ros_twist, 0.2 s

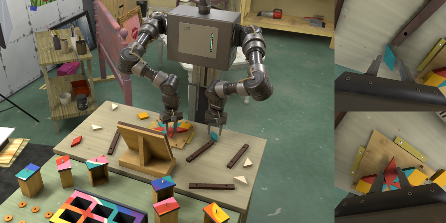R 423 -23 873, -1 0 -100, 72 -70 -1, 36. L 323 186 860, 0 0 -100, 20 -98 0, 48. Base. Camera 1756 539 1948, -77 -33 -55, -40 91 1

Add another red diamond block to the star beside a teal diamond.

right_twist: {linear: {x: 0.002, y: 0.001, z: -0.008}, angular: {x: -0.01, y: -0.03, z: 0.00}}
right_gripper: {position: 0.032}
left_twist: {linear: {x: -0.001, y: 0.000, z: -0.007}, angular: {x: 0.00, y: 0.00, z: 0.00}}
left_gripper: {position: 0.048}
cmd_vel: {linear: {x: 0.000, y: 0.000}, angular: {z: 0.00}}
